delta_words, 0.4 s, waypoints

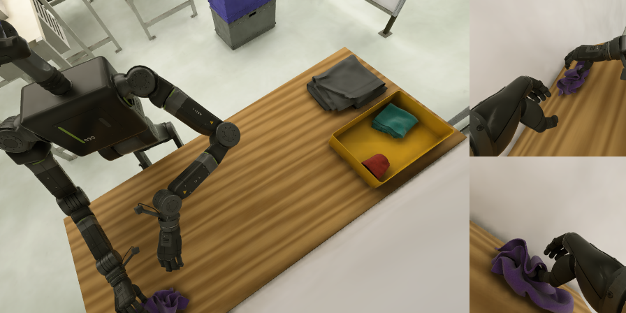R -451 913 -182, 50 65 -58, 42 -76 -49, 36, tips 15 22 124, 21 72 125, 4 72 125, -12 73 121, -28 75 109. L -328 813 0, -2 97 -25, 8 25 96, 44, tips 15 -17 124, 21 -76 125, 4 -76 125, -13 -77 122, -27 -78 109. Base. Camera 1786, -12 91 40, 99 14 0

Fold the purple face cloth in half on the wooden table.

R right 13 down 2 near 15t501499500i500500500r500500500l500500500 L left 13 up 3 away 2 cw 2 close 1t500500500i500501500m500500500r500499500l500499500 B500500500
